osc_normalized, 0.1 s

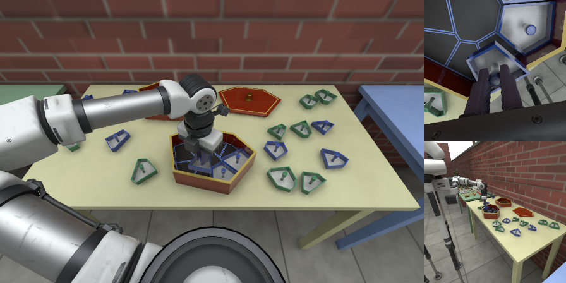R 573 32 123, 0 0 -100, -55 -84 0, 14. Base. Head 0 50. Camera 247 0 583, 65 0 -76, 0 -100 0

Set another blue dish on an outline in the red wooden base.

[-0.004, 0.003, -0.049, 0.000, 0.000, 0.000, 1.00, 0.000, 0.000, 0.000, 0.000, 0.000]
